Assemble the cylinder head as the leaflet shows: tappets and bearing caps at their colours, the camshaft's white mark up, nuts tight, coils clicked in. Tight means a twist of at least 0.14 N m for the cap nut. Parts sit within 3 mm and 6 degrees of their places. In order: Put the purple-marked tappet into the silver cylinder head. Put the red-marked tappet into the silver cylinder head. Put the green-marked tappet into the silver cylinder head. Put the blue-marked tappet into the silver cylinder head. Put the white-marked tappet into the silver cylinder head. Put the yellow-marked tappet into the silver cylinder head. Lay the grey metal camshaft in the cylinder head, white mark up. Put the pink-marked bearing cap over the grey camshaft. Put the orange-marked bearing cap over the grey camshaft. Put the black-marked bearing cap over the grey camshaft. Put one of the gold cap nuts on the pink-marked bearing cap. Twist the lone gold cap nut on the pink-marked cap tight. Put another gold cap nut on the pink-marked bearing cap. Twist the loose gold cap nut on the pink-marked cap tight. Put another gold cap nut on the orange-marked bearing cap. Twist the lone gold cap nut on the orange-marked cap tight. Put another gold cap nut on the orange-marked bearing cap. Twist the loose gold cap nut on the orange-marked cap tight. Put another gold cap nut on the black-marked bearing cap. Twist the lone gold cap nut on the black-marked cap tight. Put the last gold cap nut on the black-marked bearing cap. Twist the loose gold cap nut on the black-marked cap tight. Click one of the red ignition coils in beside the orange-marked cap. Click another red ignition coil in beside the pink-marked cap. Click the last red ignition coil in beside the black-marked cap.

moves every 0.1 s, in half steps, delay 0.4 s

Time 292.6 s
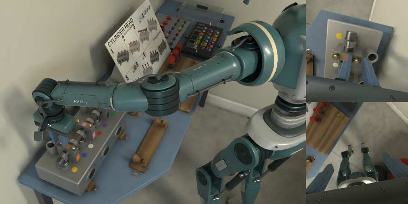C546 R609635520499600500588501547110e681592542 L442698389502600499408502539022e512624373

L500500500500518500500
L500500500500548500500
L500500500500556500500
L499500502500532500500
hold
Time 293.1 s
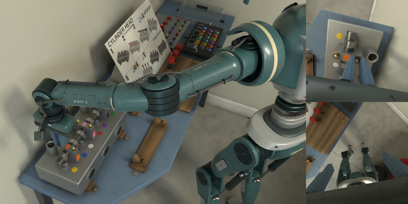C546 R609635520499600500588501547110e681592542 L442697388502600499408502540012e512624373

L500500500500504500500
hold
hold
L500500500500502500511
hold
hold
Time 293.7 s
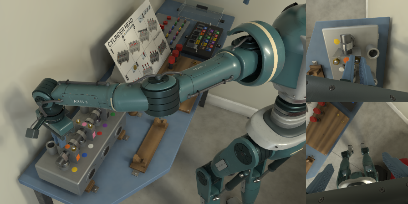C546 R609635520499600500588501547110e681592542 L442697388502600499423502563012e512623373

hold
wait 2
L500484500
L501464503
L506446508500496500500
L515440518500494500500e515498482
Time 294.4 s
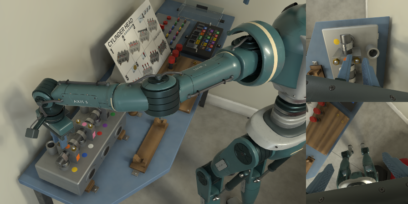C546 R609635520499600500588501547110e681592542 L442697388501600499423502564023e512623373

L531452538500488500500
L548470559500484500500
L561494576500480500500
L567514582500478500500
L568522585501478498500
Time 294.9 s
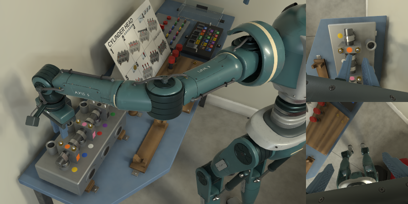C546 R609635520500600499588501547110e681592542 L444686391501600499421502562023e514622370

L568522585501480498500
L568522585501480498500e494504506
L568524585501478498500e487508513
L566522584502478501500e483510518
L566522584502478501500
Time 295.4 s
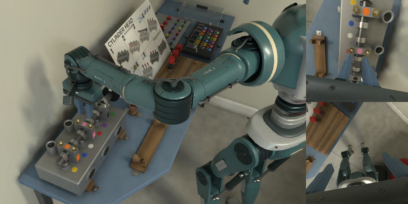C546 R609635520500600500588501547110e681592542 L461687412501600498411502546023e518621366

L568522585501478498500
L568522585501478498500
L568522585500478500500
L568522585500478500500
L566522584500480500500
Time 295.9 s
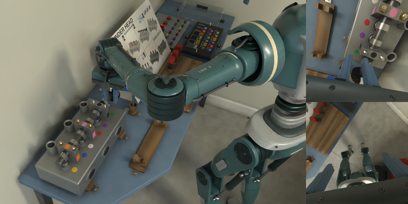C546 R609635520499600500588501547110e681592542 L479693434501600499404501528023e515622370

L566522584501480498500
L566520584501478498500
L568520585500478500500
L568522585502478501500
L566522584502478501500e480526590
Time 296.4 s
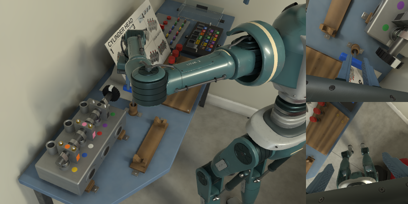C546 R609635520499600500588501547110e681592542 L497699456501600498400501509023e506626383

L566522584500478500500e484522596
L568520585500478500500
L568522585500478500500
L568522585501480498500
L569522583501480498500
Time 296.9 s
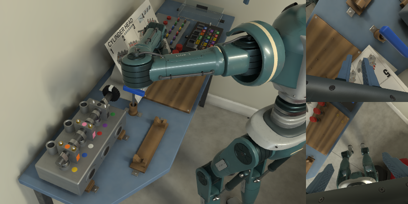C546 R609635520499600500588501547110e681592542 L515704479500600498401500489023e498633405

L569520583502478501500
L566520584502478501500e533524600
L568522585500478500500e540520598
L568522585500480500500e548520595
L566522584502480501500e554522588
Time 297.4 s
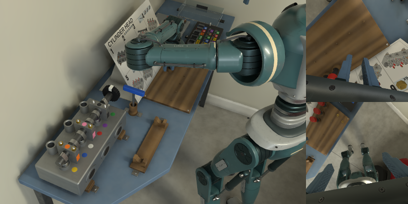C546 R609635520499600500588501547110e681592542 L533710501501600498405500470023e499640433

L566522584502478501500e561524582
L568520585502478501500e568518580
L568520585502480501500
L565522581502480501500
L552532564501484498500
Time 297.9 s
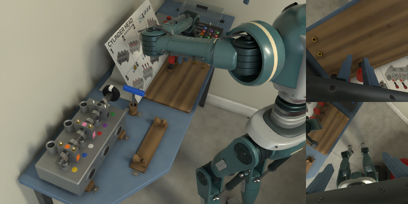C546 R609635520500600500588501547110e681592542 L551716524500600498412499452023e511646459

L537540546501488498500
L519542525502492501500
L505534510502496501500
L499520502
hold
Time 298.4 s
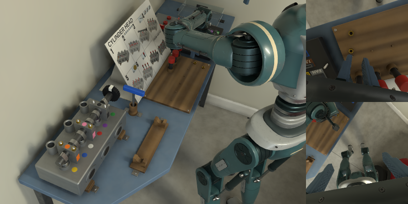C546 R609635520499600500588501547110e681592542 L567723544500600498422499437023e531652479

hold
L498500499
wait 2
L501510498500510500500
L503518499500522500500
L503524499500522500500
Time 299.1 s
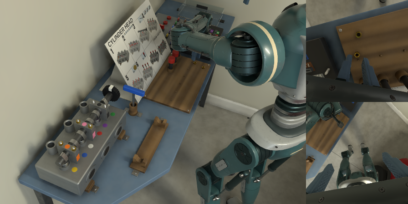C546 R609635520499600500588501547110e681592542 L569729546500600499424499435023e537655481

L501524498500516500500
L501524498500510500500
L500520500
L502512501
hold
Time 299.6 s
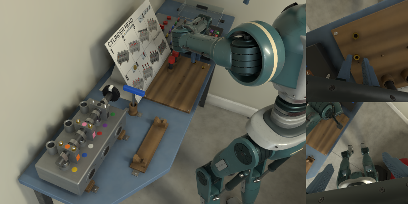C546 R609635520499600499588501547110e681592542 L569733545500600498416499445023e538657481

L500500500
L500500500500500500477
hold
hold
hold
hold
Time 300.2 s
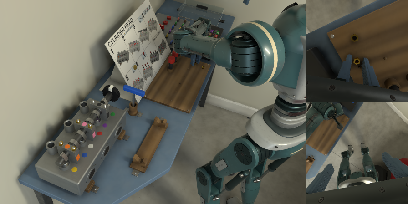C546 R609635520499600500588501547110e681592542 L569736545500600499415499448023e540658481

hold
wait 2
L498482499
L497464497500498500500e481478500
L489446490500492500500e465470492
L476440477500484500500e450470481
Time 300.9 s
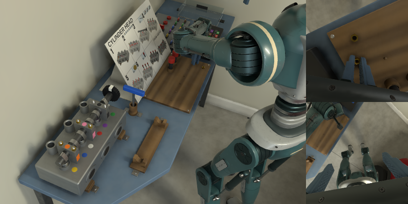C546 R609635520499600500588501547110e681592542 L569736545500600499415499448012e540658481

L461450459500474500500
L450464447500466500500
L444474443498462499500
L444478443498460499500
L444478443498460499500
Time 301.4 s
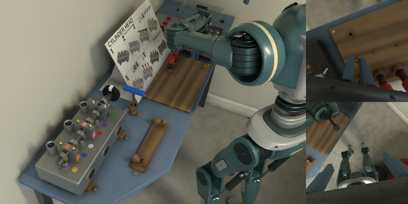C546 R609635520499600499588501547110e681592542 L566725542500600499419500441012e533653479

L444478443500462500500e447482439
L444480441500462500500
L444478441498462499500
L444480443498462499500
L443478445500462500500
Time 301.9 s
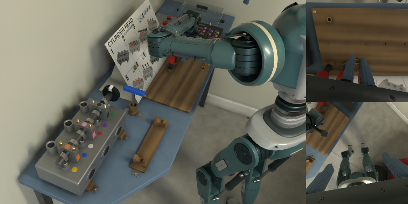C546 R609635520499600499588501547110e681592542 L551718527500600499445499417012e516651464

L444480443500462500500
L445478443498462499500
L444478441498462499500
L444478443500462500500
L444480443499462502500e483474431
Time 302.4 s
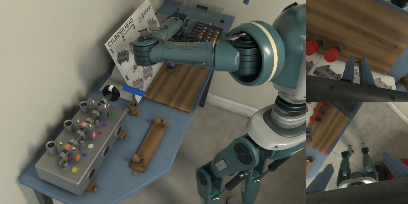C546 R609635520499600499588501547110e681592542 L536712511500600499477499403012e504647446

L444480443500462500500e488472430
L445478443500462500500
L444478441498460499500
L444478441498462499500
L444480443500462500500
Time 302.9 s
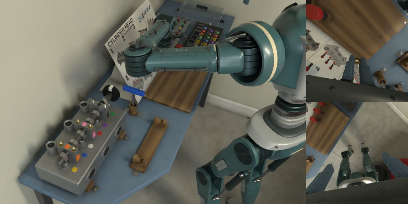C546 R609635520499600499588501547110e681592542 L521706496500600499513499401012e499641427

L444478443500462500500
L444478443500462500500
L444478443500462500500
L444478443500462500500
L444478443498462499500
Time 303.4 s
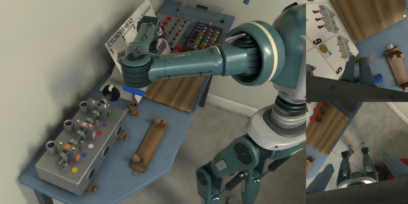C546 R609635520499600499588501547110e681592542 L506701480501600499547499412012e498635409

L444478443498462499500
L444480443499460502500
L444480443499460502500
L444478443500462500500
L444478443500462500500
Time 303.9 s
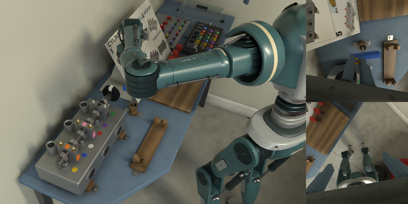C546 R609635520499600499588501547110e681592542 L491695465502600499575498434012e501629393

L444478443500462500500
L445480443498462499500
L444480443498462499500
L445484443499462502500e508500482
L455502453499466502500
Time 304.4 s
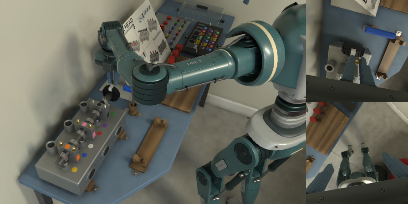C546 R609635520499600499588501547110e681592542 L476689450501600499594499465012e506624383

L467522466499472502500
L481534481500482500500
L492532493500492500500
L498520499500496500500
hold
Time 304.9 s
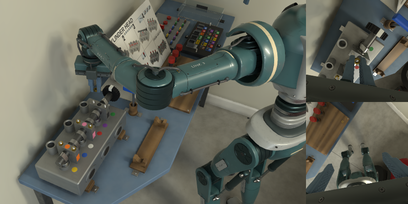C546 R609635520499600500588501547110e681592542 L463686436501600499600499498012e508623378

hold
hold
L500510500500496500500
L500522500500492500500
L500524500500492500500
L500520500
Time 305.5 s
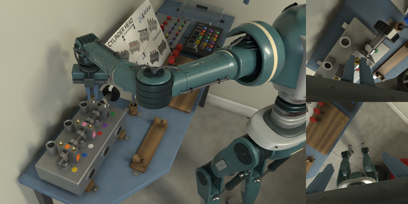C546 R609635520499600500588501547110e681592542 L461692435501600499600499504012e508623379

L502516501
L500514500500508500500
L500510500500544500500
L500508500500586500500
L500508500500606500500
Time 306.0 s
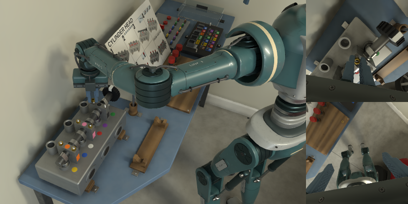C546 R609635520499600500588501547110e681592542 L461696434501600499600499509012e508623379

L500506500500610500500
L500506500500612500500
L500506500500612500500
L498506499500610500500
L498506499500610500500
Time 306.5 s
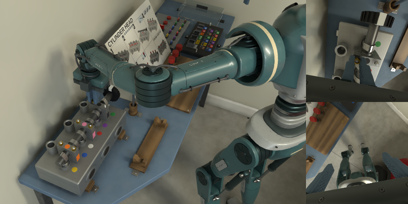C546 R609635520499600500588501547110e681592542 L461697435501600499587499451012e508623380

L498506499500612500500
L500506500500612500500
L500506500500612500500
L500506500500612500500
L500506500500612500500
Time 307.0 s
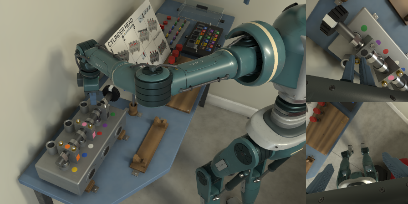C546 R610635520499600499588501547110e681592542 L461697434501600499505499400012e508623380

L500506500500610500500e499506497
L500506500500612500500
L500506500500612500500
L500506500500610500500
L500506500500610500500
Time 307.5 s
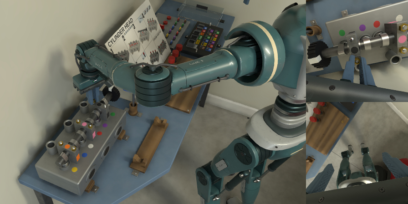C546 R609635520499600500588501547110e681592542 L461697434501600499418500443012e508623380

L500506500500612500500
L500506500500612500500
L500506500500612500500
L500506500500612500500
L500506500500610500500
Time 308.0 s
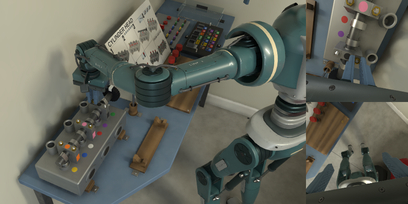C546 R609635520499600500588501547110e681592542 L461697434501600499408501539012e508623380

L500506500500610500500
L500506500500612500500
L500506500500606500500e499506497
L500506500500568500500
hold
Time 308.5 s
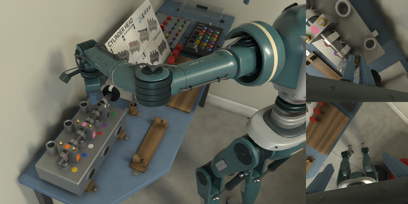C546 R609635520499600500588501547110e681592542 L461697434501600499483501599012e508623380

hold
hold
L500506500500502500510
L500506500500502500509
L500504500500500500500
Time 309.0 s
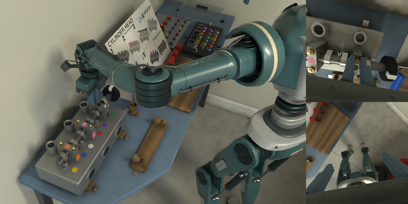C546 R609635520499600499588501547110e681592542 L461697435501600499542500591012e508624380

L500498500
hold
L500496500
L500498500500476500500
L500498500500434500500
L500500500500402500500
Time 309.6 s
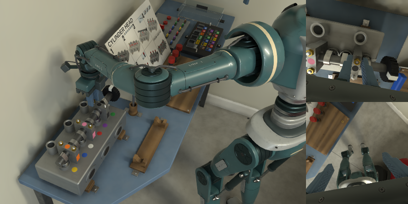C546 R609635520499600500588501547110e681592542 L461698434501600499542501591021e508624380

L500500500500392500500
L500500500500390500500
L500500500500390500500
L500500500500390500500
L500500500500390500500
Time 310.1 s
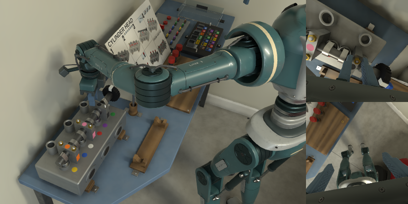C546 R609635520499600500588501547110e681592542 L461698434501600499502501600021e508623380

L500500500500390500500
L500500500500390500500
L500500500500392500500
L500500500500390500500e499506497
L500500500500390500500
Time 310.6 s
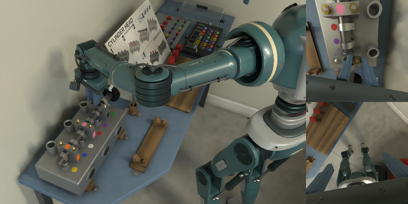C546 R609635520499600500588501547110e681592542 L461698434501600499417502555021e508623380

L499500502500390500500
L500502500500390500500
L500500500500390500500
L500500500500390500500
L500500500500390500500
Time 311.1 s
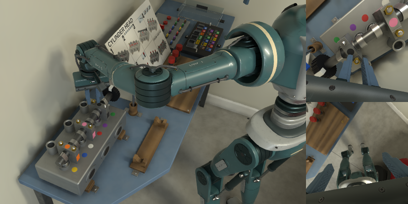C546 R609635520499600499588501547110e681592542 L461697434501600499409500459021e508623380

L500500500500390500500
L500500500500390500500
L500500500502390501500
L500500500502390501500
L500500500500390500500
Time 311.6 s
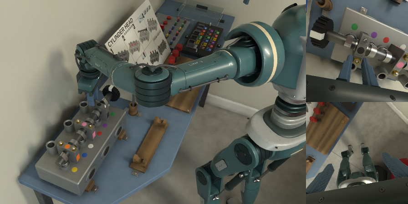C546 R609635520499600500588501547110e681592542 L461698434501600498486499401021e508623380

L500500500500390500500e499506497
L500500500500390500500
L500500500500390500500
L500500500500414500500
L502500501500458500500
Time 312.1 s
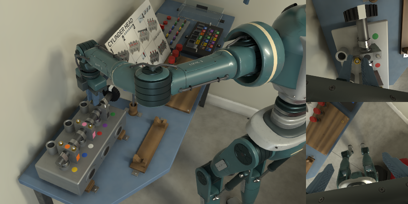C546 R609635520499600500588501547110e681592542 L461698434501600499576498435021e508623380

hold
L500500500
L498500499500500500479
hold
hold
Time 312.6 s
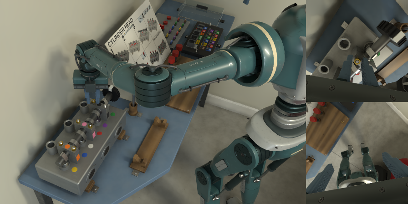C546 R609635520499600499588501547110e681592542 L461698434501600499600499508021e508623380

hold
L499500502500524500500
L499500502500566500500
L499500502500598500500
L500500500500610500500
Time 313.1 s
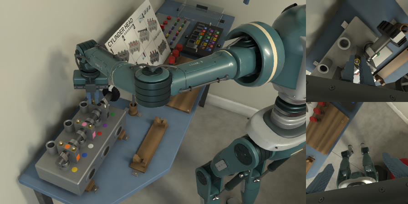C546 R609635520499600500588501547110e681592542 L461698434501600499600499509012e508623380

L500500500500610500500
L500500500500608500500
L500500500500610500500
L500500500500610500500
L500500500500610500500
